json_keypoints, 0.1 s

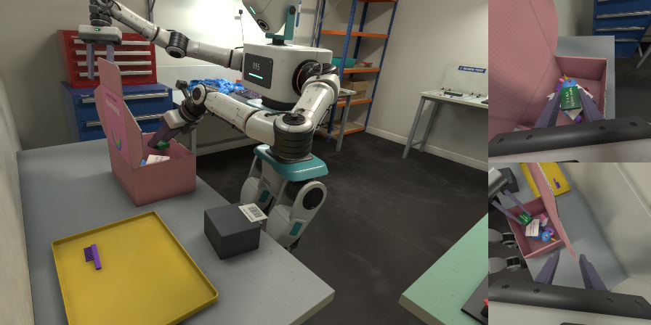R 640 -234 336, 15 34 -93, 92 -40 0, 50. L 494 2 165, 43 -59 -69, -84 -54 -6, 45. Base. Camera 649 922 519, -42 -81 -42, -90 43 6
{"right": {"points": [622.2, -275.2, 447.5, 608.3, -220.1, 336.2, 672.1, -248.2, 336.2]}, "left": {"points": [443.1, 72.7, 247.3, 466.8, -15.3, 162.6, 521.7, 19.8, 166.7]}, "base": [0.0, 0.0, 0.000]}

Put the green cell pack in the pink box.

{"right": {"points": [621.9, -275.0, 447.6, 608.0, -219.9, 336.3, 671.9, -247.9, 336.3]}, "left": {"points": [443.1, 72.8, 246.2, 468.4, -14.2, 161.7, 520.0, 18.9, 165.5]}, "base": [-0.1, 0.0, 0.000]}
